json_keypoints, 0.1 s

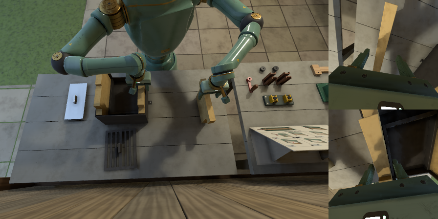R 408 -234 895, 1 0 -100, -34 -94 -1, 52. L 581 58 919, 1 0 -100, -27 -96 0, 75. Base. Camera 813 -272 1645, -32 13 -94, 37 93 0
{"right": {"points": [406.2, -234.2, 1015.3, 420.0, -200.1, 895.6, 395.6, -267.8, 895.1]}, "left": {"points": [580.7, 57.6, 1038.6, 568.6, 12.1, 918.4, 594.1, 103.7, 918.8]}, "base": [0.0, 0.0, 0.000]}

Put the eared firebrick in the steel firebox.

{"right": {"points": [405.9, -234.2, 1029.8, 419.6, -200.1, 910.0, 395.2, -267.8, 909.5]}, "left": {"points": [579.9, 61.8, 1026.0, 567.8, 16.3, 905.8, 593.3, 107.8, 906.2]}, "base": [0.2, 0.0, 0.000]}
